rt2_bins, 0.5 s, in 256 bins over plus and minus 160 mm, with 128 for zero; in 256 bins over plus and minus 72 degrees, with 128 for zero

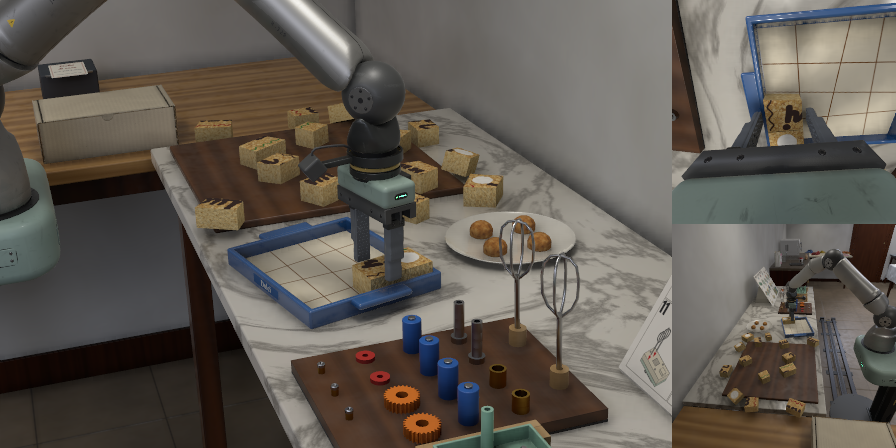R 524 -349 849, -1 0 -100, -24 97 0, 62. Base. Camera 112 -1574 1441, 26 89 -38, 95 -30 -5

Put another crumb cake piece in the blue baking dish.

0 155 194 148 128 128 114 111 128 128 128
